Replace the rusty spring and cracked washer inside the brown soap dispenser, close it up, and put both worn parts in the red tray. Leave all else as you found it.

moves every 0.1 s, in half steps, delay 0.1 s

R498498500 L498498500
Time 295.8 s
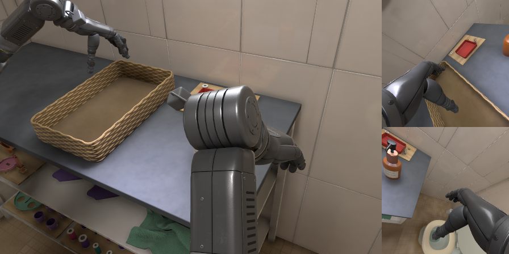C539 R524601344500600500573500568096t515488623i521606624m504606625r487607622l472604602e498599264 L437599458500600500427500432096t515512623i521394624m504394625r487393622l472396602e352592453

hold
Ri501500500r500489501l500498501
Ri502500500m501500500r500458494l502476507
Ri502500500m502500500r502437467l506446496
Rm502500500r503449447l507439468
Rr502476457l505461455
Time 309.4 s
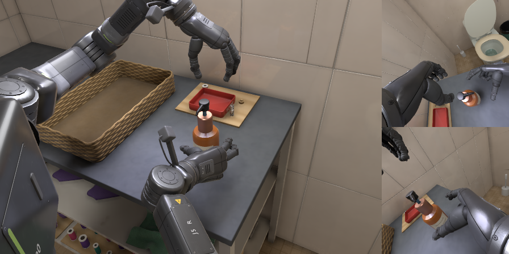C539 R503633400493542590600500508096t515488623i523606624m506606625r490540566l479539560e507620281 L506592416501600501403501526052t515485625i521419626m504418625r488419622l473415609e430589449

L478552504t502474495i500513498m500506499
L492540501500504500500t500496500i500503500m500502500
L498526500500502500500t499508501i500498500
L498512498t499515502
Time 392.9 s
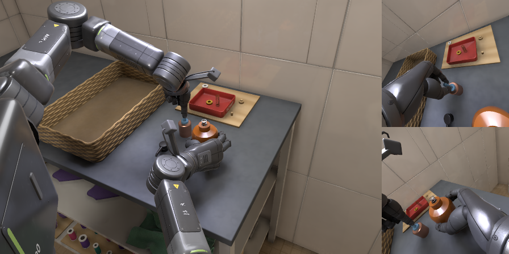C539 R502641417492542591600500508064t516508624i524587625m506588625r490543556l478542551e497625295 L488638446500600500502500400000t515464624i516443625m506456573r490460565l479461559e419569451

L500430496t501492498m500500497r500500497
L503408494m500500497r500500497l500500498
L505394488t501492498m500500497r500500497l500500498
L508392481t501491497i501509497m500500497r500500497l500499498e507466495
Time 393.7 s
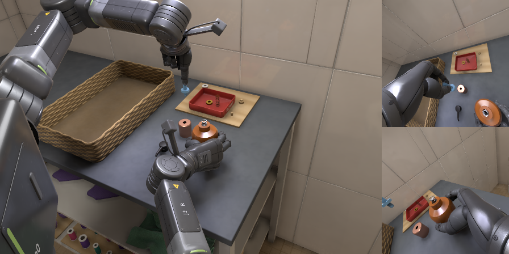C539 R502641417492542591600500508064t516508624i524587625m506588625r490543556l478542551e497625295 L492604436500600500502500400000t515463624i517443626m507456565r490459558l479459553e425557449

L541498417e571454470
L539506417m500499499r500499499l500499499e570450462
L532516435e557464467
L520524454e542486478
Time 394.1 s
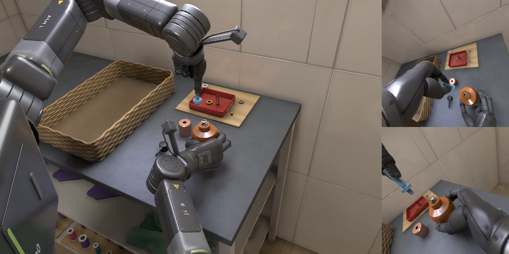C539 R502641417492542591600500508064t516508624i524587625m506588625r490543556l478542551e497625295 L500605422500600501502501400000t515463624i517443626m507455563r490459557l478458552e436549443

L510526477r499499499e523502492
L503524490e510508499
L500512496
hold
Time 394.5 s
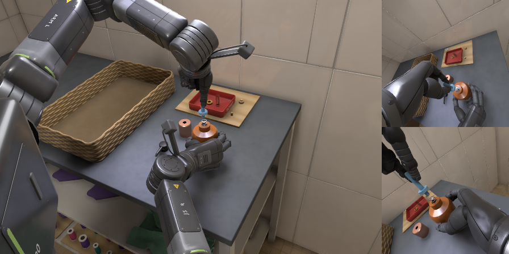C539 R502641417492542591600500508064t516508624i524587625m506588625r490543556l478542551e497625295 L502610418500600500503500400000t515463624i517443626m507455563r490458556l478458551e443548440

hold
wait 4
L500502498504500500500
L500506496508500501500
L500504496508500501500t502491497r500499500
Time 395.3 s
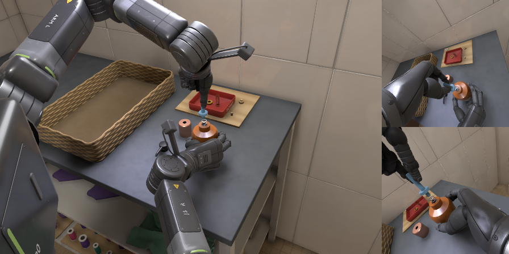C539 R502641417492542591600500508064t516508624i524587625m506588625r490543556l478542551e497625295 L502611418500600502502502400000t515463624i517443626m507455563r490458556l478458551e444548440

L500500498
hold
hold
hold
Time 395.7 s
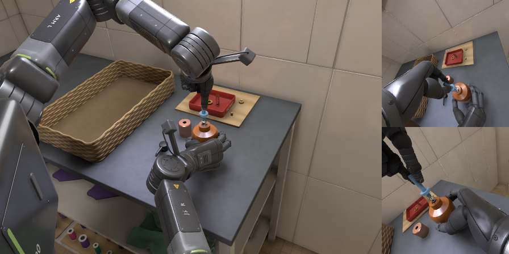C539 R502641417492542591600500508064t516508624i524587625m506588625r490543556l478542551e497625295 L502611418500600504502504400000t516463624i517444626m507455563r490457556l478458551e445548439

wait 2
L498500498
hold
L498502498
L500502498
L500504498
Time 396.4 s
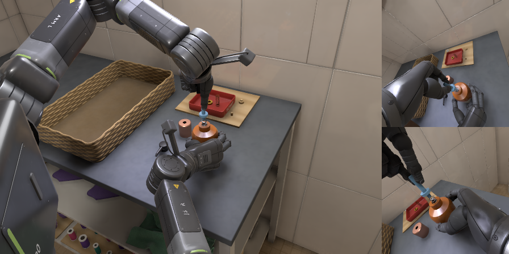C539 R502641417492542591600500508064t516508624i524587625m506588625r490543556l478542551e497625295 L502612418500600504502504400000t516463624i517444626m507455563r490457556l478458551e445548439

hold
L498500496
hold
hold
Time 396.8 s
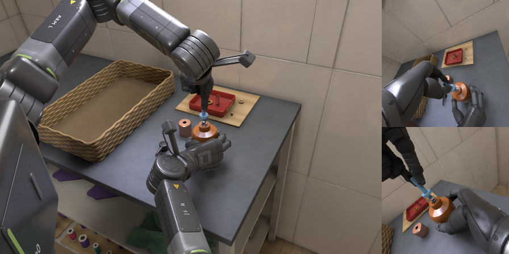C539 R502641417492542591600500508064t516508624i524587625m506588625r490543556l478542551e497625295 L502613418500600504502504400000t516463624i517444626m507455563r490457556l478458551e445548439

hold
L500506498
L500512498
L498512500
L498508498
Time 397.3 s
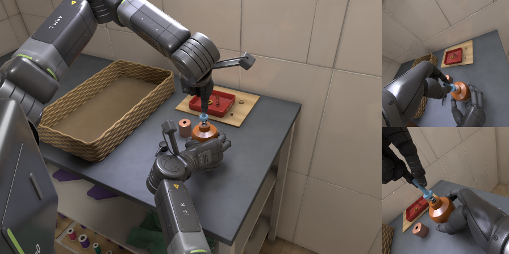C539 R502641417492542591600500508064t516508624i524587625m506588625r490543556l478542551e497625295 L502614418499600504502504400000t516463624i517444626m507455563r490457556l478458551e446549439

L498504498
hold
hold
Lt502493498i501507497
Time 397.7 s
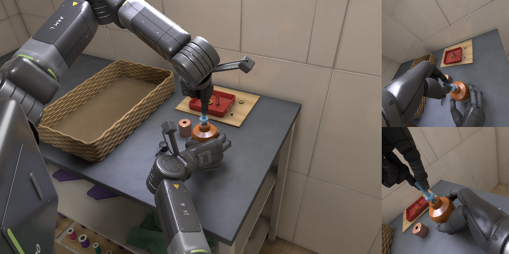C539 R502641417492542591600500508064t516508624i524587625m506588625r490543556l478542551e497625295 L502616418500600504502504400000t516463624i517444626m507455563r490457556l478458551e446550440

Lt501504501i499493501m500501501
Lt500521503i498473502m500502504r500501502l501501501
Lt498538501i498461500m500501508r500502506
Lt499541498i499467498m500501505r500502508l500501504
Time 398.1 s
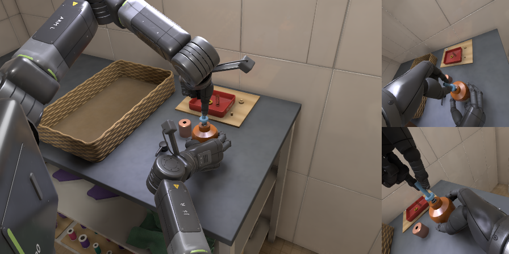C539 R502641417492542591600500508064t516508624i524587625m506588625r490543556l478542551e497625295 L502616418500600504502504400008t516468626i516435627m507456565r490457557l478458552e446550440

Lt500528496i501476496m500500506l501502507
Lt500516497i501487497m500500505r500501505
Lr500500502l500501504
Lr500500501
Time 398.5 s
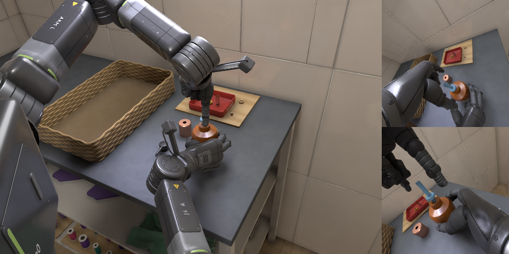C539 R502641417492542591600500508064t516508624i524587625m506588625r490543556l478542551e497625295 L502616418500600504502504400067t515509624i515396624m507457573r490460565l479461558e446550440

hold
L498486498t500490501i499505501
L498468498t500485501i499511501
L498452500500498498500t500485498i500512501
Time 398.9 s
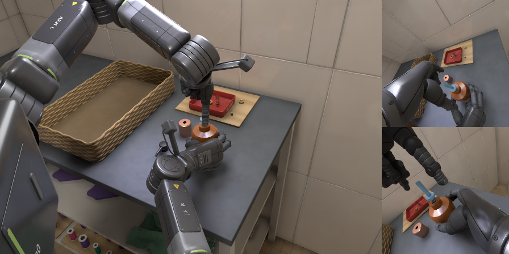C539 R502641417492542591600500508064t516508624i524587625m506588625r490543556l478542551e497625295 L502614418500600504502504400064t515506624i515399625m507457575r490460566l478461559e446549440

L497444508t500489493i500509499e480478500
L498454528500492498500t500488486i500510491
L499476556501486494500t501490485i501512484
L501500582503480492500t501490489i501511484
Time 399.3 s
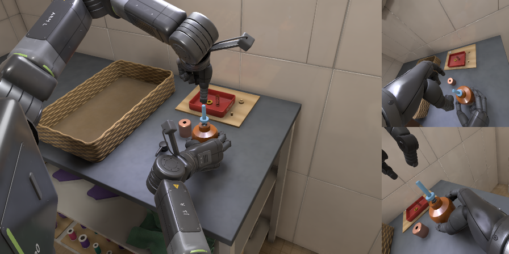C539 R502641417492542591600500508064t516508624i524587625m506588625r490543556l478542551e497625295 L502605422501600504506504400037t515488614i515415621m507457575r490460566l478461559e442546440

L499514600503478492500t501495495i502509491
L501520606503476490500i500503497e462528523
L500522610503474490500t500496499i500503499e466526519
L500520608503474490500t500499499e477524514
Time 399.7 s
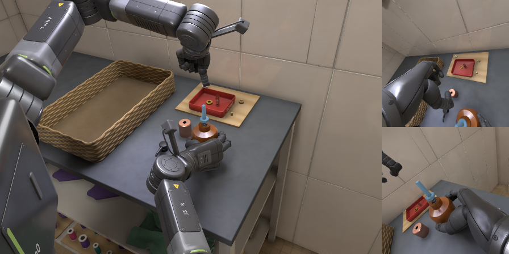C539 R502641417492542591600500508064t516508624i524587625m506588625r490543556l478542551e497625295 L502608443506600506523505403026t516482607i516425608m507457575r490460566l478461559e434551445

L500522610503474490500t500497499i501504499m500500498r500500498l501500499e481524512
L502522611505474488500t500498500i500503500m499500500r500500501l501500500
L502520609505474488500t500499500i500502499m500500499r501500500
L502520609503474490500t500501500i500500501m500500501r500500501
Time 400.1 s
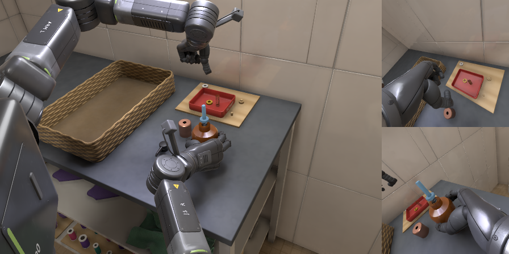C539 R502641417492542591600500508064t516508624i524587625m506588625r490543556l478542551e497625295 L503614469512599510543504410020t516478606i517429607m506457574r490460566l479461559e430557448

L502520609503474490500t500499500
L503524607503474490500t500499500
L503530605505476488500
L504546595505478490500e532540499
